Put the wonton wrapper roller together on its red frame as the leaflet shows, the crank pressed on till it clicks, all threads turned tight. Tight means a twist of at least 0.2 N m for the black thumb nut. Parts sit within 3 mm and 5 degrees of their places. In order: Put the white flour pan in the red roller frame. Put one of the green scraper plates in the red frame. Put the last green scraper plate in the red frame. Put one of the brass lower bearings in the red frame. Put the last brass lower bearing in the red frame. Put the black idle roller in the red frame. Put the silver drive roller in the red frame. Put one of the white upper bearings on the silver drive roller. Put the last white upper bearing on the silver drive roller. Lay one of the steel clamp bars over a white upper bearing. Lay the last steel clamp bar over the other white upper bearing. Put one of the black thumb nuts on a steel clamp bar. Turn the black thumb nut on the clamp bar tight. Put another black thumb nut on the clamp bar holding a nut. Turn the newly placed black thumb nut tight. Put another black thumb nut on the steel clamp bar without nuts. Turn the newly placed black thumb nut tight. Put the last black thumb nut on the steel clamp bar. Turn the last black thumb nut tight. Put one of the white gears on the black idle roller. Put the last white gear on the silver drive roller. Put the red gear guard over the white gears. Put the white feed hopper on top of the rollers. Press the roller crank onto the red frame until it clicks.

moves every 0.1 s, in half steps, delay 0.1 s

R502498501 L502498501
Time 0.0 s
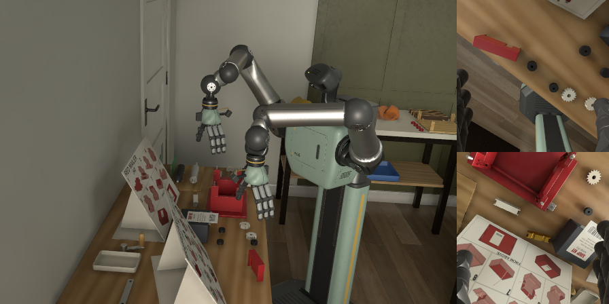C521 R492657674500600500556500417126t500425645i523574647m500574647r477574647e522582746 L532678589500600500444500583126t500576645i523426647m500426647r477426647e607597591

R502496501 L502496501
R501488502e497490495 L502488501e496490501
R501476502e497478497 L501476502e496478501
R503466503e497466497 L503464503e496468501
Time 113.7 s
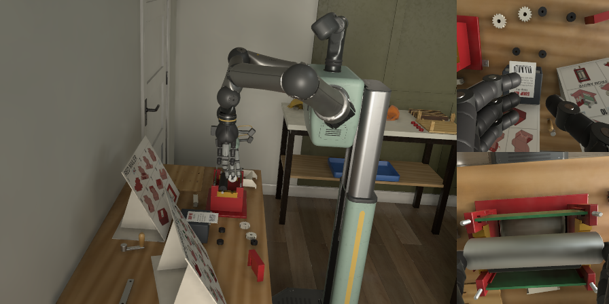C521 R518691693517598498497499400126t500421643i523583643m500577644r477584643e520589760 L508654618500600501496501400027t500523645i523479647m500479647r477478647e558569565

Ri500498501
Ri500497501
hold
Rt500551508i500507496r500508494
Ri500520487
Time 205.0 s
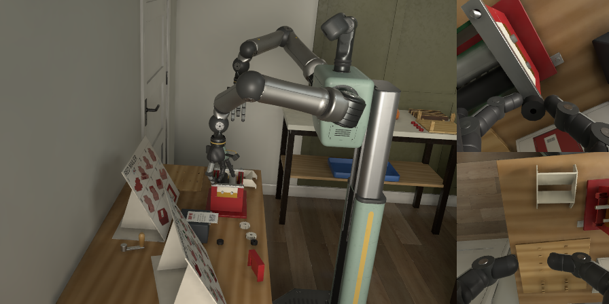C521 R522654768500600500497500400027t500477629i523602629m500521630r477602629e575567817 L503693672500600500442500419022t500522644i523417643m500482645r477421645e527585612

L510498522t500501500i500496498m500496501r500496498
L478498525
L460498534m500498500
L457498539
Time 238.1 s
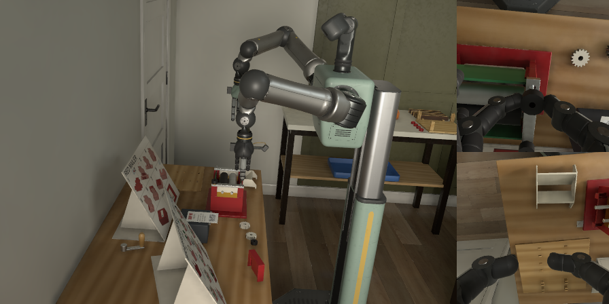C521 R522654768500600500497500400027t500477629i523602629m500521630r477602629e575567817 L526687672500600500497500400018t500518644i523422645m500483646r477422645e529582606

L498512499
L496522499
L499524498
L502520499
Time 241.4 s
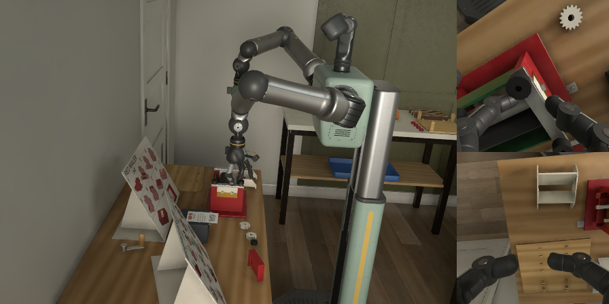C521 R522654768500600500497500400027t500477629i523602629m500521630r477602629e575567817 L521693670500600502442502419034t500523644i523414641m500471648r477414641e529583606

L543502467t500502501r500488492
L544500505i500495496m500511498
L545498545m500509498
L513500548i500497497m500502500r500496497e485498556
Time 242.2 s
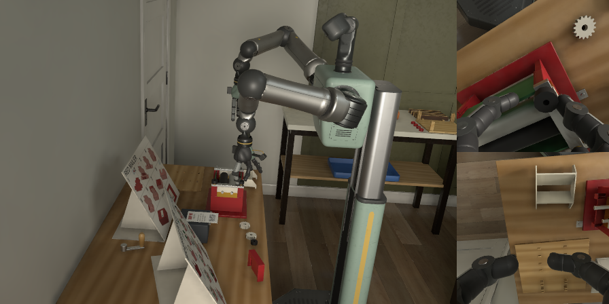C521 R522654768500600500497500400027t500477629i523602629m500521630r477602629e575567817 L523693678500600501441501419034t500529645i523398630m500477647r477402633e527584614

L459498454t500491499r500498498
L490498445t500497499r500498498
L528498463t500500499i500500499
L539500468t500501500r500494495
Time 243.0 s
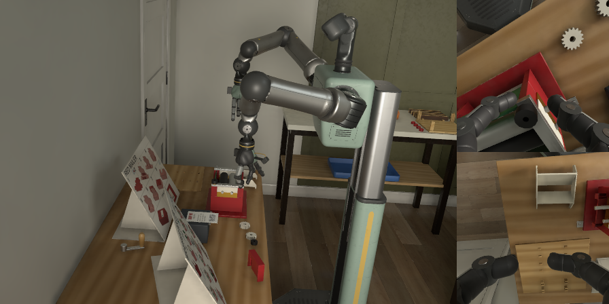C521 R522654767500600500497500400027t500477629i523602629m500521630r477602629e575567817 L531693673500600501441501419030t500525645i523401633m500478646r477399630e529583608

L478498533m500499500
L461498532i500497498r500499499
L460500534
L459500498t500490498i500496496
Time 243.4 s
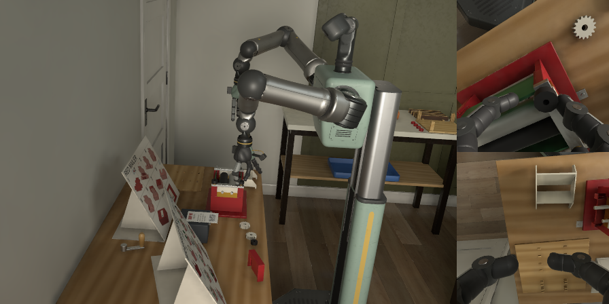C521 R522654768500600500497500400027t500477629i523602629m500521630r477602629e575567817 L523694678500600501442501419034t500529646i523400631m500477646r477398629e527584614

L459498454t500491498
L491498447t500497499
L526498462t500501500
L539498468e509496478
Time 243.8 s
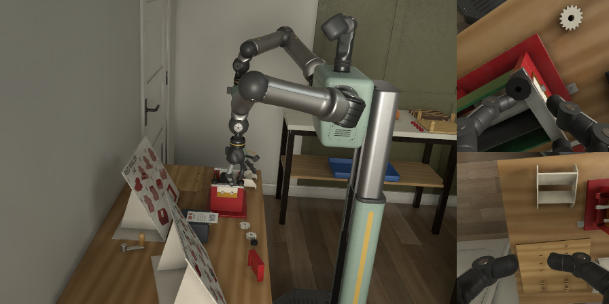C521 R522654768500600500497500400027t500477629i523602629m500521630r477602629e575567817 L522693670500600502442501419038t500524644i523398629m500468648r477398629e529584606

L543502467m500506499e508494480
L544500505m500511498
L545500545m500509499
L514500550498500499500m500502500
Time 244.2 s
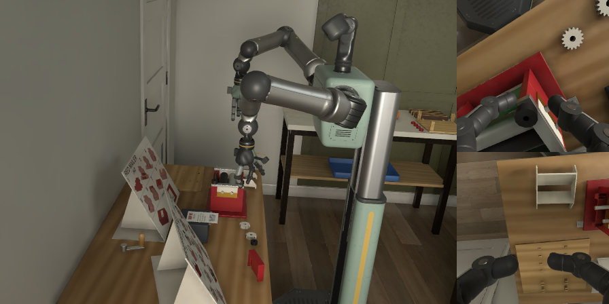C521 R522654767500600500497500400027t500477629i523602629m500521630r477602629e575567817 L531694673500600501441501419030t500526645i523397629m500478646r477398629e528584608

L478498533
L461498532t500498500
L465498540t500493499m500499500
L483498530502502501500t500490498
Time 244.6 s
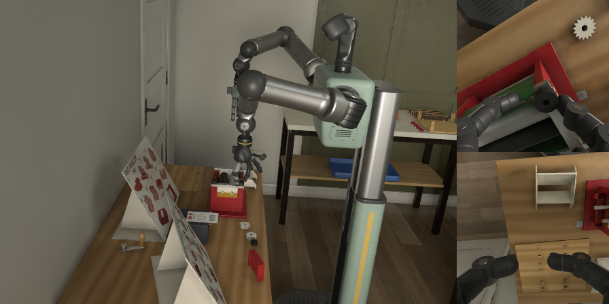C521 R522654767500600500497500400027t500477629i523602629m500521630r477602629e575567817 L524694679500600500442500419035t500530646i523397629m500477646r477398629e527584615

Lt500490498
Lt500495499
Lt500499500
Lt500501500
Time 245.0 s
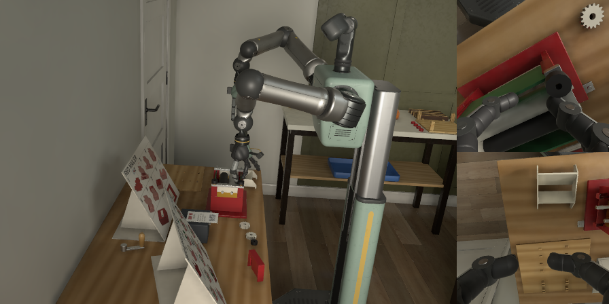C521 R522654768500600500497500400027t500477629i523602629m500521630r477602629e575567817 L524693680500600500441500419029t500523644i523397629m500477646r477398629e527584616

Lt500502501
L501500496
L502500494t500502501
hold
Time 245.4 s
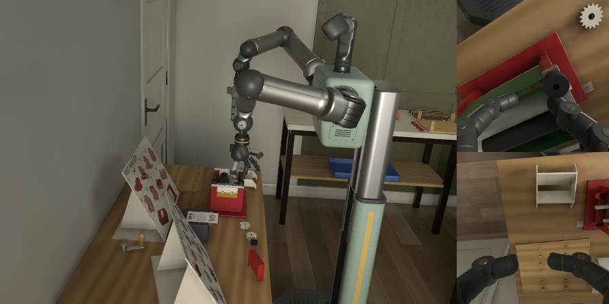C521 R522654768500600500497500400027t500477629i523602629m500521630r477602629e575567817 L524694679500600500441500419031t500525645i523397629m500477646r477398629e527584615

Lt500502500
L503500497
hold
L495500488
L473498458e509494465
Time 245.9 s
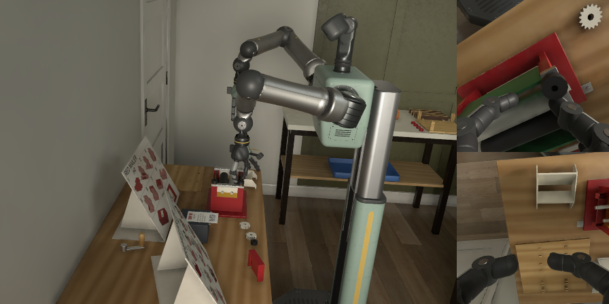C521 R522654768500600500497500400027t500477629i523602629m500521630r477602629e575567817 L524694678500600500441500419032t500526645i523397629m500477646r477398629e527584614

L466498440t500499500e514492448
L498500451e512494462
L530500469e508498473
L544500465
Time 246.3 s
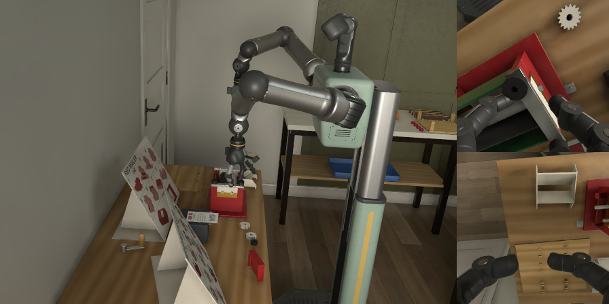C521 R522654768500600500497500400027t500477629i523602629m500521630r477602629e575567817 L521694670499600502442501419040t500526645i523397629m500468648r477398629e529583606

L547500468m500510498
L550500509m500514498
L542500548m500511498
L506500548m500502500
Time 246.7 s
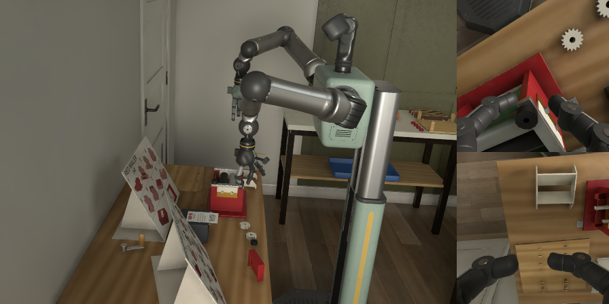C521 R522653767500600500497500400027t500477629i523602629m500521630r477602629e575567817 L531694671500600501442500419030t500526645i523397629m500478646r477398629e528584608

L473498534m500498500
L463498533
L463498526t500494499e496498522
L458500485t500491498e504494487
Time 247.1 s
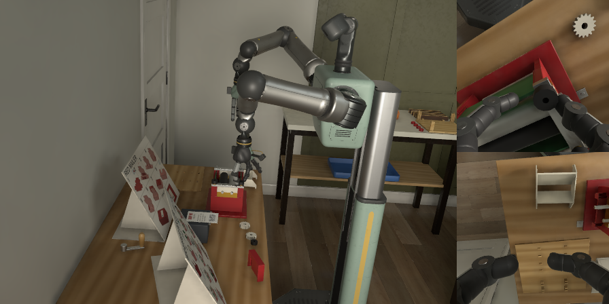C521 R522654768500600500497500400027t500477629i523602629m500521630r477602629e575567817 L523694677500600500441500419034t500528645i523397629m500477646r477398629e527584614

L464498447t500494499
L499498449t500498500
L529498465
L542502465t500501500m500502500
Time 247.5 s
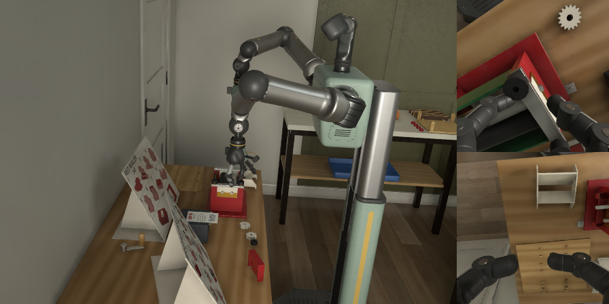C521 R522654768500600500497500400027t500477629i523602629m500521630r477602629e575567817 L521694670500600501442501419039t500524645i523397629m500468648r477398629e529583606

L545502470m500510499
L548500513m500514498
L542498548m500510498
L507500546m500502500
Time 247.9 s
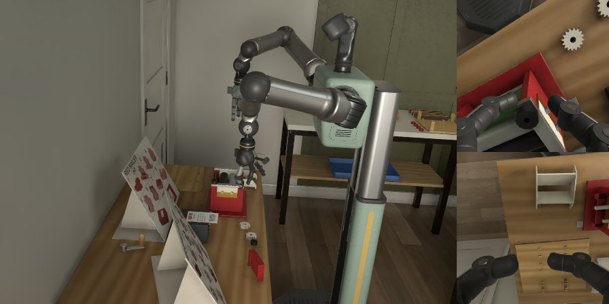C521 R522653767500600500497500400027t500477629i523602629m500521630r477602629e575567817 L531694671500600501442500419029t500525645i523397629m500478646r477398629e528584608

L474500532m500499500e493498531
L463498533
L463498526t500494499m500498500
L458500485t500491498
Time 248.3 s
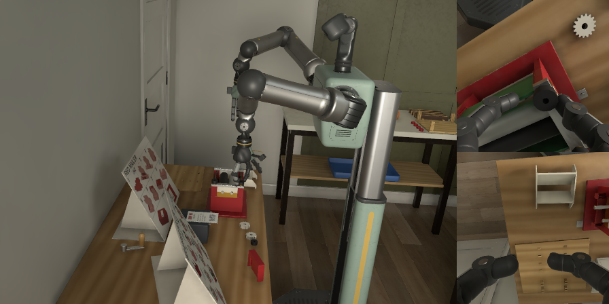C521 R522654768500600500497500400027t500477629i523602629m500521630r477602629e575567817 L523694677500600500441500419033t500528645i523397629m500477646r477398629e527584614

L463500449t500494499
L498498451t500498500
L530498463
L542500465t500501500
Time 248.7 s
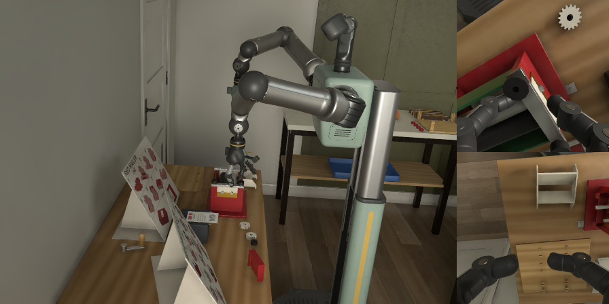C521 R522654768500600500497500400027t500477629i523602629m500521630r477602629e575567817 L523694669500600501442501419041t500524645i523397629m500466648r477398629e529584606

L545500470t500501500m500510498e507496483
L549500511m500514498e494496521
L542500548e483502556
L506500548m500502500
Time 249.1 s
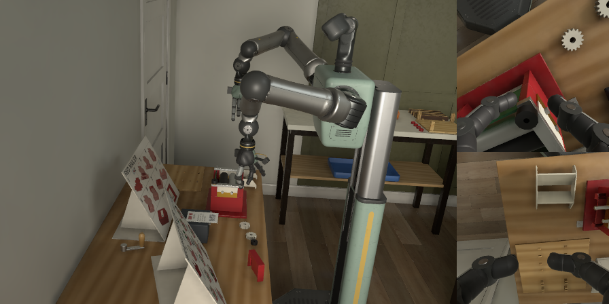C521 R522654767500600500497500400027t500477629i523602629m500521630r477602629e575567817 L531694672500600500441500419029t500525645i523397629m500479646r477398629e528583609

L472498531m500499500
L461496532
L463498526t500494499
L458500485t500491499
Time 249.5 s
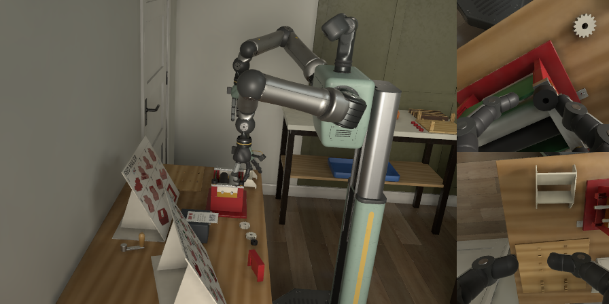C521 R522654768500600500497500400027t500477629i523602629m500521630r477602629e575567817 L523694677500600500441500419033t500528645i523397629m500477646r477398629e527584614

L464498447t500494499m500499500
L497498449t500498500
L531500466e509494471
L544500465t500501500m500502500
